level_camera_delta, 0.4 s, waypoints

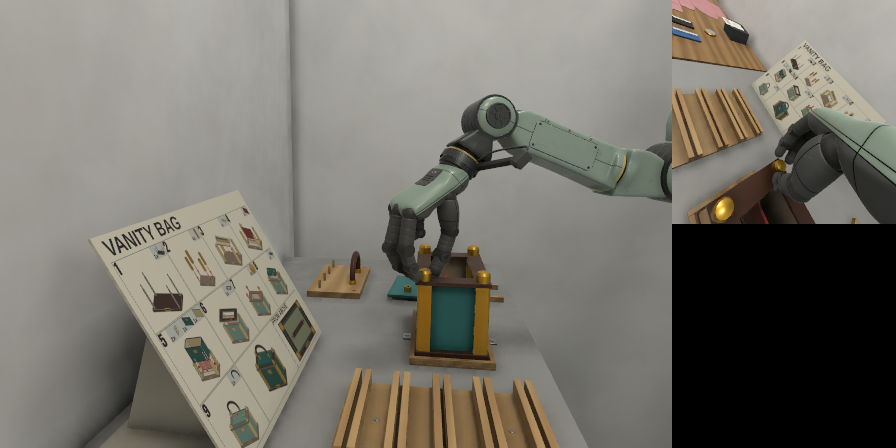R 137 218 789, 0 100 0, -94 0 -35, 22, tips 16 35 147, 31 76 149, 7 76 149, -13 49 70. Base. Camera 373, 0 18 98, 100 1 0

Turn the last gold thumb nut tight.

R500500500500500500478t503503502i500494501m501495501r500499510 B500500500
